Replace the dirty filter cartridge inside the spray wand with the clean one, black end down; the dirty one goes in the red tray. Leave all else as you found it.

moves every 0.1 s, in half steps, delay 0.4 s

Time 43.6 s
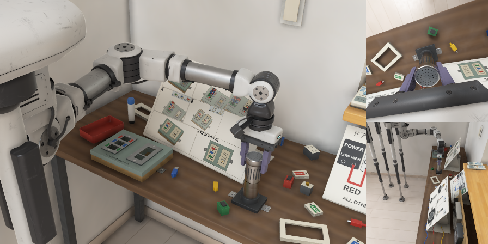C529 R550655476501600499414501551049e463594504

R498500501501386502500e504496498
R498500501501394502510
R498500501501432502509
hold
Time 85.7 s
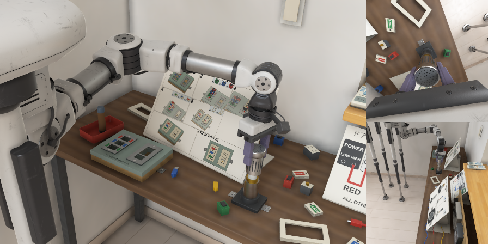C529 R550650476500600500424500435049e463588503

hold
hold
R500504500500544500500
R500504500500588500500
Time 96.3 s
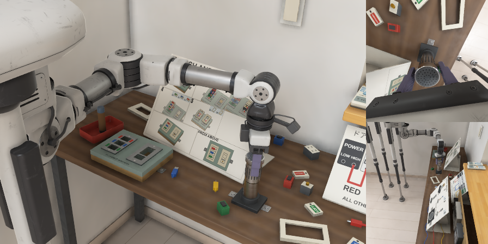C529 R550656476500600500500500400058e463597504

R500500500500384500500
R500500500500384500500e500500500
R500500500502386499500
R500500500502386499500
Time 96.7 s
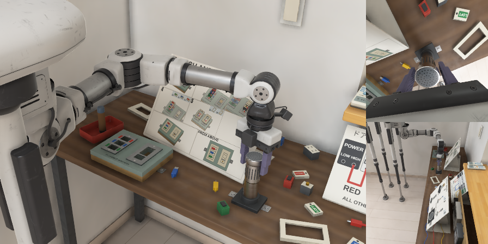C529 R550656477500600500573500432058e463597504

R500500500500386500500
R499500498500384500500
R500500500500384500500e500500500
R500500500500386500500
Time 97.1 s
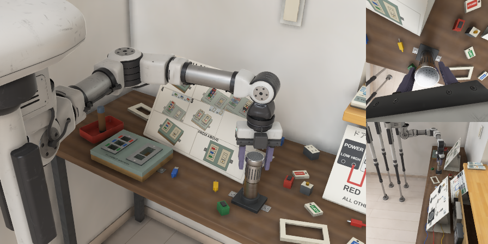C529 R550656476500600500600500509058e463597504

R500500500500386500500
R500500500502386499500
R500500500502386499500e498496501
R500500500500384500500
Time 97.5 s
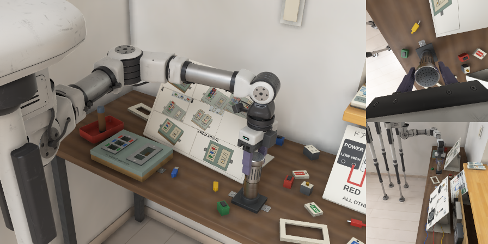C529 R550655476500600500560500580058e463595504

R500500500500384500500
R500500500500386500500
R500500500502386499500
R500500500503392501500e502498499
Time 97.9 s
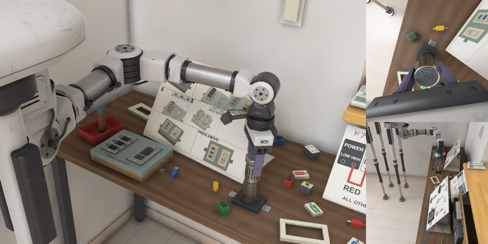C529 R550655476500600500482500598058e463595504

R500500500500432500500
R500500500500474500500
hold
R500500500500500500481
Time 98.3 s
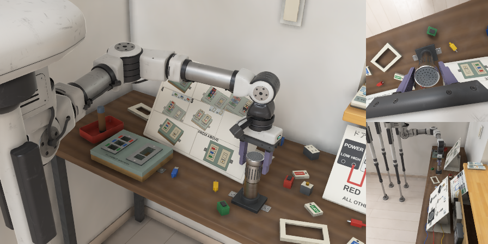C529 R550655476500600500415500552058e463593504

hold
R500500500
hold
hold
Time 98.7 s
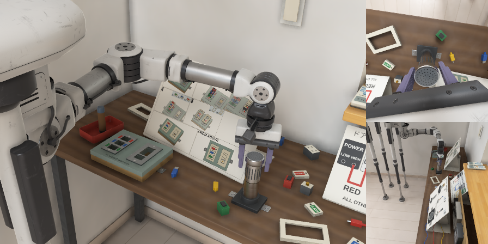C529 R550655476500600500403500524058e463593504

hold
R499500498500508500500
R499500498500546500500
R500500500498588501500
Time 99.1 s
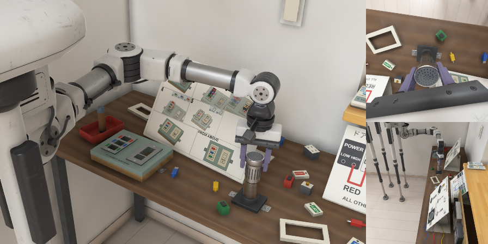C529 R550656477500600500403500524049e463593504

R499500498498612501500
R500500500500616500500
R500500500500614500500
R500500500500614500500
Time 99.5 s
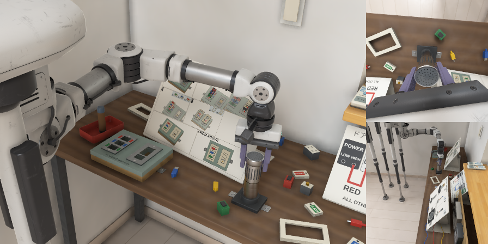C529 R550656477500600500407500536049e463594504

R498500501498616501500
R498500501498616501500
R498500501498614501500
R498500501498614501500e498510501
